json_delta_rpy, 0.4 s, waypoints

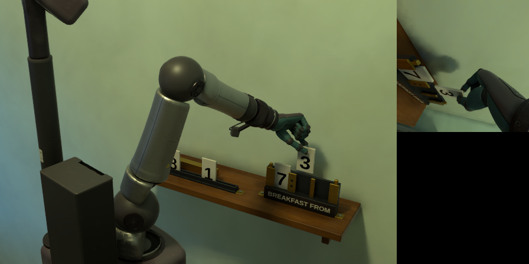R 595 -119 193, 23 -70 -68, 97 24 8, 0, tips 15 37 124, 16 53 125, 7 45 63, -10 43 56, -22 42 51. Camera -673 -927 935, 65 63 -43, 70 -71 0

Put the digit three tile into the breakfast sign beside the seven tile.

{"arm": {"position": {"x": 0.3, "y": 0.5, "z": -4.5}, "rotation": {"roll": -0.4, "pitch": -0.2, "yaw": -0.1}, "thumb": {"thumb_x": 0.8, "thumb_y": 6.9, "thumb_z": -2.5}, "index": {"index_x": 1.0, "index_y": -8.2, "index_z": -3.0}, "middle": {"middle_x": 0.0, "middle_y": 0.0, "middle_z": -0.1}, "ring": {"ring_x": -0.3, "ring_y": -0.6, "ring_z": 0.1}, "little": {"little_x": 0.4, "little_y": 0.0, "little_z": 0.1}}}
